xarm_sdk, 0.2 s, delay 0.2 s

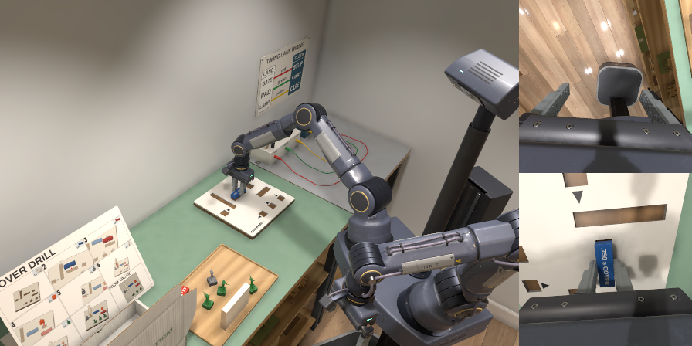R 306 -673 48, 0 0 -100, 50 -87 0, 24. L 408 178 321, 0 0 -100, 0 -100 0, 110. Base. Camera 941 639 1236, -39 -70 -60, -90 42 10
right.set_servo_cartesian([306.4, -673.1, 47.8, -179.8, 0.1, 30.0])
right.set_gripper_position(185)
left.set_servo_cartesian([408.1, 178.4, 320.9, -179.9, 0.1, 0.0])
left.set_gripper_position(850)
base.move(0.0, 0.0, 0.0)

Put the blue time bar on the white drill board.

right.set_servo_cartesian([306.1, -672.8, 36.0, -179.8, 0.1, 30.0])
right.set_gripper_position(1)
left.set_servo_cartesian([407.9, 178.3, 321.0, -180.0, 0.1, 0.0])
